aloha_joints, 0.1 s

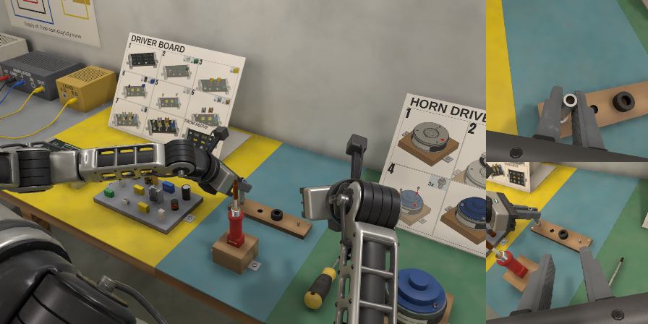R joints 29 47 -12 108 -104 67 -18, 529 -230 216, 60 58 -55, 69 -72 -1, 29. L joints 55 13 -64 71 -156 51 39, 645 14 67, 71 -26 -65, -34 -94 0, 12. Torso joints 409. Base. Camera -53 -470 691, 69 48 -55, 57 -82 1
[0.956, 0.235, -1.112, 1.247, -2.718, 0.889, 0.674, 0.11, 0.509, 0.827, -0.201, 1.879, -1.819, 1.172, -0.318, 0.26, 0.409, 0.000, 0.000, 0.000]

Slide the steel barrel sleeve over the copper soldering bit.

[1.015, 0.264, -1.113, 1.344, -2.662, 0.982, 0.678, 0.00, 0.509, 0.827, -0.201, 1.879, -1.819, 1.172, -0.317, 0.26, 0.409, 0.000, 0.000, 0.000]
